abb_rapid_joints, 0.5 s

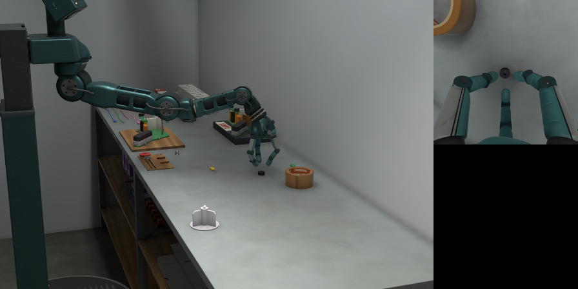R joints 23 72 35 -9 -68 -167, 687 -270 852, 0 0 -100, -82 58 1, 34, tips 0 -25 152, 22 13 152, -22 13 153. Torso joints 478. Base. Camera -117 -2298 1526, 29 92 -27, 95 -30 0
MoveAbsJ [22.7,72.2,34.5,-8.6,-67.9,-167.0], vmax, fine, tool0;
g_MoveTo 34.3;
Set_thumb [0.0,-25.4,152.4];
Set_index [22.1,12.7,152.3];
Set_middle [-22.1,12.8,152.5];
Set_torso [478.0];
Set_base [0.0,0.0,0.0];

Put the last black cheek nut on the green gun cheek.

MoveAbsJ [22.7,72.7,34.5,-8.6,-68.4,-167.1], vmax, fine, tool0;
Set_thumb [0.0,-24.8,152.4];
Set_index [22.2,12.7,152.2];
Set_middle [-22.4,13.1,151.7];
Set_torso [455.6];
